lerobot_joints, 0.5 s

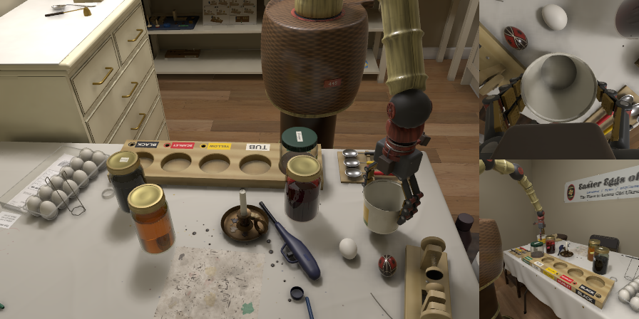R joints 6 49 31 64 0 36 63, 707 -65 106, 0 0 -100, -93 -36 0, 106. Torso joints 358. Camera 1325 -535 837, -77 14 -63, 22 97 -6
{"j1.pos": 5.5, "j2.pos": 48.9, "j3.pos": 30.8, "j4.pos": 63.8, "j5.pos": -0.2, "j6.pos": 36.2, "j7.pos": 63.3, "grip.pos": 81, "t1.pos": 358.4}

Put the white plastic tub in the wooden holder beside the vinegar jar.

{"j1.pos": 5.5, "j2.pos": 48.1, "j3.pos": 30.5, "j4.pos": 64.2, "j5.pos": -0.2, "j6.pos": 37.2, "j7.pos": 63.3, "grip.pos": 80, "t1.pos": 358.4}
